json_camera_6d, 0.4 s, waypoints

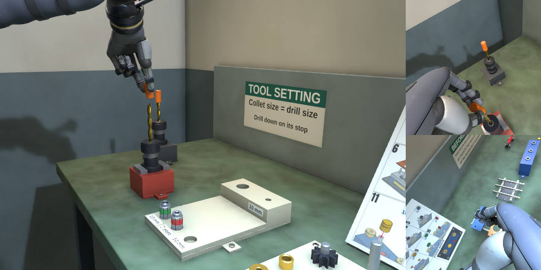R 296 -69 81, 32 48 82, 67 50 -55, 96, tips 15 -12 123, 21 106 124, 4 106 125, -13 107 122, -28 104 102. L -117 -106 719, 25 91 35, 42 22 -88, 7, tips 16 -33 124, 24 -54 126, 6 -56 125, -10 -43 56, -22 -42 51. Camera 1169, 1 -97 -24
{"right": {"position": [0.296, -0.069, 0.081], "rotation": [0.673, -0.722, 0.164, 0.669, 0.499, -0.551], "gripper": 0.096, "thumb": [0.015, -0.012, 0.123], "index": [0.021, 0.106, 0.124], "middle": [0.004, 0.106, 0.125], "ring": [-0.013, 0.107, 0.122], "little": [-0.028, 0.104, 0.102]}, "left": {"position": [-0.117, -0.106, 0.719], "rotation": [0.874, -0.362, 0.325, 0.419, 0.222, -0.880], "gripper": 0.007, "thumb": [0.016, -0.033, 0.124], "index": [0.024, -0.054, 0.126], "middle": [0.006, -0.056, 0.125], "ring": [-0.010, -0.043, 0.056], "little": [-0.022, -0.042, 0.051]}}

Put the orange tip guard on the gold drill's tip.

{"right": {"position": [0.296, -0.069, 0.081], "rotation": [0.672, -0.722, 0.165, 0.670, 0.499, -0.550], "gripper": 0.096, "thumb": [0.015, -0.012, 0.123], "index": [0.021, 0.106, 0.124], "middle": [0.004, 0.106, 0.125], "ring": [-0.013, 0.107, 0.122], "little": [-0.028, 0.104, 0.102]}, "left": {"position": [-0.115, -0.103, 0.720], "rotation": [0.891, -0.289, 0.349, 0.419, 0.228, -0.879], "gripper": 0.000, "thumb": [0.016, -0.043, 0.121], "index": [0.023, -0.049, 0.124], "middle": [0.006, -0.051, 0.123], "ring": [-0.010, -0.043, 0.056], "little": [-0.021, -0.041, 0.052]}}
